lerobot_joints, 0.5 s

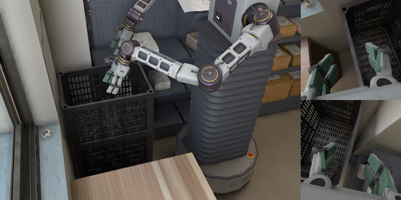R joints 68 60 -81 109 -128 64 56, 632 -263 254, 49 2 -87, 1 -100 -2, 80. L joints 58 21 -62 80 -144 79 50, 737 73 255, 49 0 -87, 1 -100 1, 80. Torso joints 456. Camera 911 1352 1220, -22 -74 -64, -96 29 0
{"right_j1.pos": 68.0, "right_j2.pos": 60.0, "right_j3.pos": -81.4, "right_j4.pos": 109.3, "right_j5.pos": -127.7, "right_j6.pos": 64.5, "right_j7.pos": 55.7, "right_grip.pos": 71, "left_j1.pos": 58.3, "left_j2.pos": 21.0, "left_j3.pos": -61.6, "left_j4.pos": 80.0, "left_j5.pos": -144.5, "left_j6.pos": 78.7, "left_j7.pos": 50.5, "left_grip.pos": 71, "t1.pos": 456.2}

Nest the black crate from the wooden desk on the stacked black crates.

{"right_j1.pos": 68.2, "right_j2.pos": 60.1, "right_j3.pos": -81.3, "right_j4.pos": 109.3, "right_j5.pos": -127.2, "right_j6.pos": 64.9, "right_j7.pos": 55.5, "right_grip.pos": 71, "left_j1.pos": 58.4, "left_j2.pos": 21.1, "left_j3.pos": -61.5, "left_j4.pos": 80.2, "left_j5.pos": -144.2, "left_j6.pos": 79.1, "left_j7.pos": 50.5, "left_grip.pos": 71, "t1.pos": 456.1}
